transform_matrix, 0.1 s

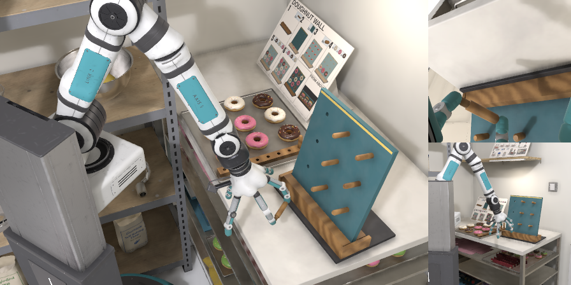R 265 -415 101, 17 -36 -92, 91 -30 28, 158, tips 0 -119 127, 111 -36 130, 69 94 129, -35 55 149, -57 -17 148. Base. Camera -563 -835 1146, 62 43 -66, 54 -84 -3
matrix: 0.379 0.910 0.168 0.265 0.883 -0.301 -0.359 -0.415 -0.276 0.285 -0.918 0.101; gripper: 0.158; thumb: 0.000 -0.119 0.127; index: 0.111 -0.036 0.130; middle: 0.069 0.094 0.129; ring: -0.035 0.055 0.149; little: -0.057 -0.017 0.148
base: 0.000 0.000 0.000

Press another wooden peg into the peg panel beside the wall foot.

matrix: 0.232 0.965 0.119 0.258 0.933 -0.186 -0.307 -0.413 -0.274 0.182 -0.944 0.099; thumb: 0.000 -0.118 0.127; index: 0.112 -0.036 0.129; ring: -0.035 0.049 0.149; little: -0.054 -0.011 0.148
